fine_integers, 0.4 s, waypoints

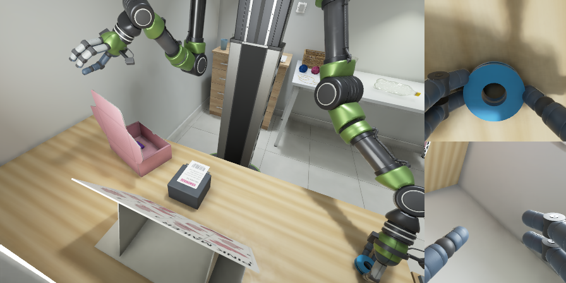R 535 -367 396, 85 -33 -42, 53 50 68, 52, tips 0 -35 145, 12 34 146, -12 34 147. L 521 588 19, 3 12 -99, 97 -25 0, 49, tips 0 33 145, 12 -32 146, -12 -34 146. Base. Camera 910 220 619, -71 -28 -64, -42 90 7
53469,-36710,39574,11518,16546,3070,5184,0,-3503,14537,1152,3392,14642,-1152,3390,14654,52142,58761,1908,-24203,-18742,-1479,4890,0,3325,14489,1151,-3178,14634,-1151,-3373,14645,0,0,0

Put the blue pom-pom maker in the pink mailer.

53475,-36778,39550,11526,16546,3079,5281,0,-3557,14524,1151,3482,14637,-1152,3477,14649,52138,58739,2687,-24294,-18536,-1541,3331,0,206,13385,1151,-865,13938,-1152,-668,13843,0,0,0
